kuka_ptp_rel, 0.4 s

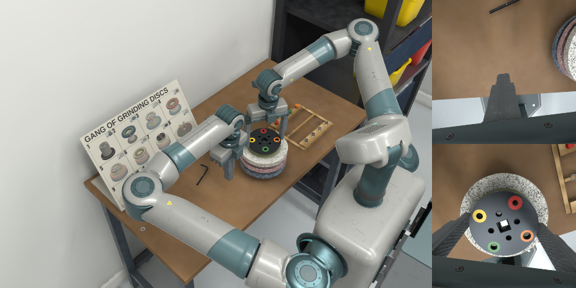R joints 118 47 -115 123 -76 77 -76, 503 -231 134, 0 0 -100, -56 -83 0, 119. L joints 99 16 -87 112 100 -92 95, 490 -11 147, 0 0 -100, 0 -100 0, 0. Torso joints 660. Base. Camera -75 694 1275, 45 -51 -73, -77 -64 -2

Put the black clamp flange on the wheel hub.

R: PTP_REL {A1 -1.48, A2 0.02, A3 -0.49, A4 0.14, A5 -1.58, A6 -0.88, A7 -0.16}
R: GRIP(109.5)
